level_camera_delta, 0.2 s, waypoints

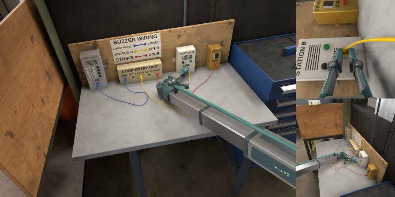R 173 774 1136, 69 0 72, 0 100 0, 12. Base. Camera 824, -6 65 76, 100 9 0

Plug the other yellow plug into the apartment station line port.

R498502518500498500488 B499500500
